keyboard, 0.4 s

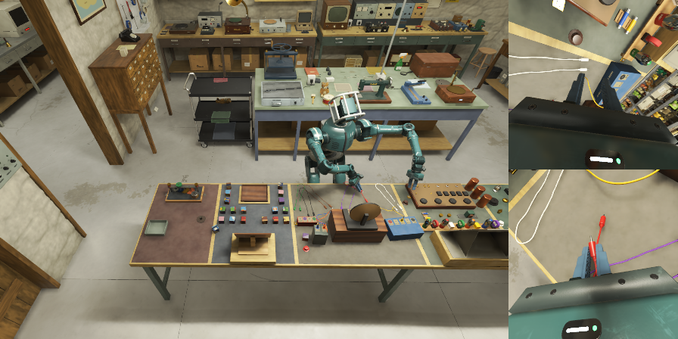R 815 1636 1400, 51 77 -39, -61 0 -79, 12. L 1142 1517 1317, -7 90 -43, 23 -40 -89, 31. Base. Camera 2500, -1 71 71, 100 2 0

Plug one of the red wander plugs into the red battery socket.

R> d28 f9 w4 e10 x9
